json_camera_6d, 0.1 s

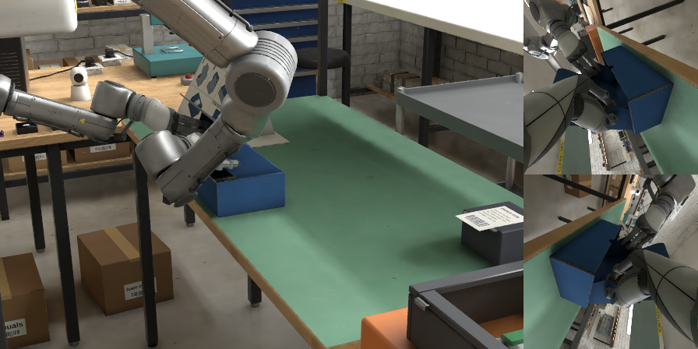R -58 -26 1749, 88 15 44, -38 -32 87, 0, tips 19 49 131, 25 62 135, 7 62 134, -11 60 132. L -139 -95 1934, 89 17 43, -37 -32 88, 0, tips 18 -47 132, 26 -61 135, 6 -60 133, -11 -59 131. Base. Camera 1477, -2 -94 -35
{"right": {"position": [-0.058, -0.026, 1.749], "rotation": [-0.272, 0.936, 0.221, -0.382, -0.316, 0.868], "gripper": 0.000, "thumb": [0.019, 0.049, 0.131], "index": [0.025, 0.062, 0.135], "middle": [0.007, 0.062, 0.134], "ring": [-0.011, 0.060, 0.132]}, "left": {"position": [-0.139, -0.095, 1.934], "rotation": [-0.282, 0.934, 0.218, -0.366, -0.315, 0.876], "gripper": 0.000, "thumb": [0.018, -0.047, 0.132], "index": [0.026, -0.061, 0.135], "middle": [0.006, -0.060, 0.133], "ring": [-0.011, -0.059, 0.131]}, "base": [0.000, 0.000, 0.000]}

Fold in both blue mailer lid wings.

{"right": {"position": [-0.060, -0.013, 1.753], "rotation": [-0.179, 0.948, 0.264, -0.382, -0.314, 0.869], "gripper": 0.000, "thumb": [0.023, 0.074, 0.117], "index": [0.021, 0.043, 0.126], "middle": [0.006, 0.058, 0.132], "ring": [-0.011, 0.061, 0.132]}, "left": {"position": [-0.141, -0.081, 1.938], "rotation": [-0.184, 0.946, 0.265, -0.382, -0.317, 0.868], "gripper": 0.000, "thumb": [0.021, -0.075, 0.117], "index": [0.022, -0.042, 0.127], "middle": [0.006, -0.055, 0.131], "ring": [-0.011, -0.057, 0.131]}, "base": [0.000, 0.000, 0.000]}
